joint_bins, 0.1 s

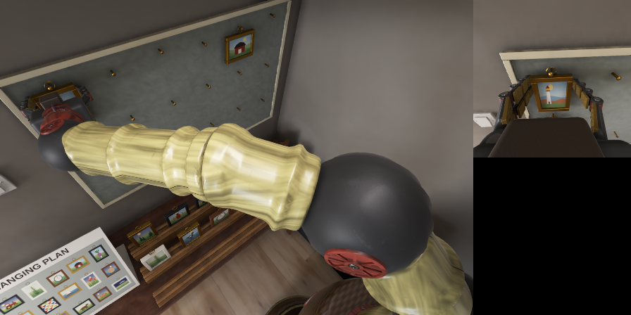R joints -30 27 8 72 91 -30 -83, 884 337 677, 96 -2 -26, -2 -100 1, 89. Torso joints 243. Base. Camera 257 293 1037, 49 -39 -78, -62 -79 1

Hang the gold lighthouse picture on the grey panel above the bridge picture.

128 128 128 128 127 128 129 151 128 128 128 128
